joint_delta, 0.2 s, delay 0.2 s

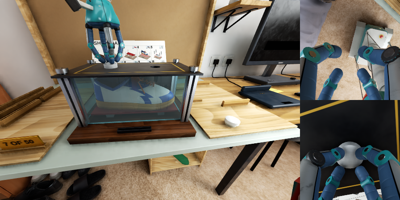R joints 98 42 -79 86 102 -89 63, 499 -118 208, 0 -1 -100, 100 2 0, 25, tips 0 -19 125, 19 0 125, 0 20 125, -20 0 125. L joints 90 88 -58 119 -65 102 23, 365 333 312, 1 0 -100, 84 -54 1, 34, tips 0 24 123, 24 0 123, 0 -24 123, -23 0 123. Torso joints 385. Base. Head -32 29. Camera 155 -48 243, 74 -47 -48, -53 -85 0

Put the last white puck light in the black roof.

R503501503499502496500492t500504498i497500499m500496498r504500499 L500500500500500500500501t500500500i500500500m500500500r500500500 B500500500 E501500
